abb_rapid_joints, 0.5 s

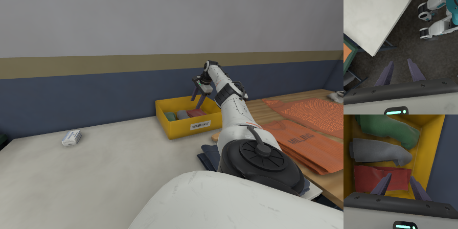R joints 89 85 -57 25 71 -85 -108, 287 -870 115, 30 -19 -93, 65 -67 35, 67. L joints 97 72 -59 118 108 -112 -39, 365 315 221, 15 -10 -98, -99 -1 -15, 51. Torso joints 284. Base. Head -66 29. Camera 107 -83 461, 36 -80 -48, -91 -41 0
T_ROB_R: MoveAbsJ [89.1,85.4,-57.3,25.4,71.5,-84.7,-107.8], vmax, fine, tool0;
T_ROB_R: g_MoveTo 67.1;
T_ROB_L: MoveAbsJ [96.7,72.0,-58.5,118.1,108.5,-111.8,-38.7], vmax, fine, tool0;
T_ROB_L: g_MoveTo 50.8;
Set_torso [284.3];
Set_base [0.0,0.0,0.0];
Set_head [-65.9,28.6];

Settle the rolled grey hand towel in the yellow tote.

T_ROB_R: MoveAbsJ [96.0,79.1,-55.4,13.0,64.9,-80.0,-114.6], vmax, fine, tool0;
T_ROB_R: g_MoveTo 75.1;
T_ROB_L: MoveAbsJ [96.7,72.1,-58.5,118.1,108.5,-111.7,-38.7], vmax, fine, tool0;
